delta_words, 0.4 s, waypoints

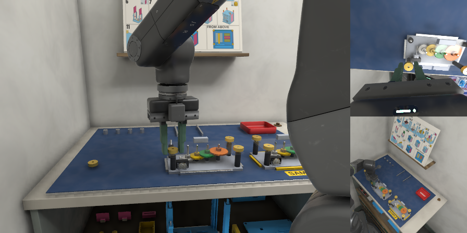R -6 203 483, 0 100 0, 97 0 26, 29. Base. Camera 1074, 0 25 97, 100 0 0

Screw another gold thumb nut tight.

R down 1 cw 34 close 14 B500500500
